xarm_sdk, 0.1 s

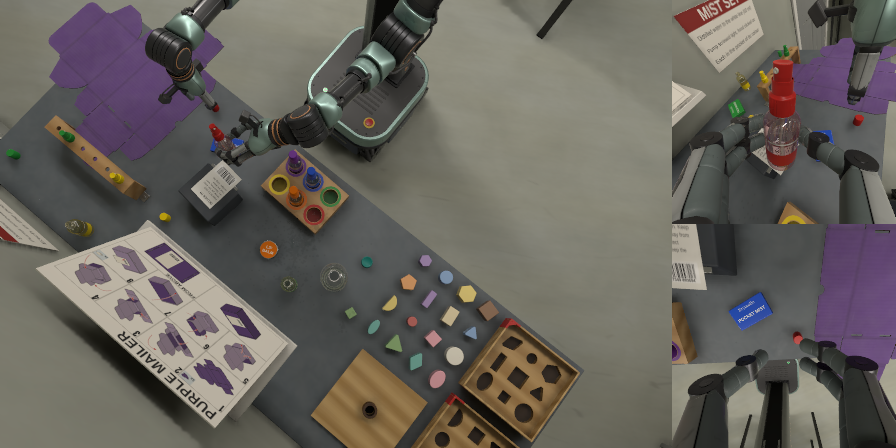R 636 -112 161, 0 0 -100, -1 -100 0, 34, tips 0 -26 146, 12 25 146, -12 25 146. L 693 44 223, 51 -67 -54, -86 -42 -29, 31, tips 0 22 143, 12 -26 147, -12 -26 147. Base. Camera 828 476 1303, -13 -10 -99, -62 78 0
right.set_servo_cartesian([636.2, -111.9, 161.2, -179.9, 0.3, -0.7])
right.set_gripper_position(228)
right.move_thumb(0.0, -26.1, 145.6)
right.move_index(11.5, 25.0, 146.3)
right.move_middle(-11.5, 24.6, 146.3)
left.set_servo_cartesian([692.6, 44.4, 223.3, -151.7, -52.3, -86.8])
left.set_gripper_position(207)
left.move_thumb(0.0, 21.7, 143.3)
left.move_index(11.5, -26.3, 147.0)
left.move_middle(-11.5, -26.0, 146.9)
base.move(0.0, 0.0, 0.0)

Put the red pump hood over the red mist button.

right.set_servo_cartesian([638.3, -113.7, 159.8, -179.7, 0.4, -0.8])
right.set_gripper_position(229)
right.move_index(11.5, 25.7, 146.2)
right.move_middle(-11.5, 24.7, 146.2)
left.set_servo_cartesian([694.8, 42.6, 222.1, -151.9, -52.1, -86.7])
left.set_gripper_position(105)
left.move_thumb(0.0, -5.7, 131.0)
left.move_index(11.5, -0.7, 137.2)
left.move_middle(-11.5, 0.2, 136.9)
base.move(-10.8, 6.4, 0.0)
